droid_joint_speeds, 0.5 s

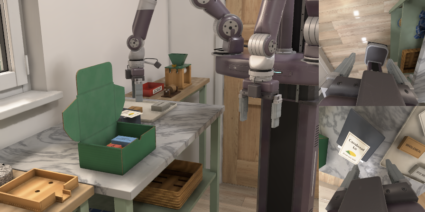R joints 45 41 9 111 9 19 -18, 332 -446 127, 4 3 -100, -58 -81 -5, 80. L joints -8 21 31 107 0 20 8, 389 140 154, 0 0 -100, 0 -100 0, 94. Torso joints 779. Base. Camera 1401 679 503, -70 -66 -26, -68 73 -2

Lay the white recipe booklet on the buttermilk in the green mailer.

[0.48, 0.42, -0.21, -0.74, -0.17, 0.56, -0.79, 0.15, 0.00, 0.00, 0.00, 0.00, 0.00, 0.00, 0.00, 0.00, 0.000, 0.000, 0.000, 0.000]
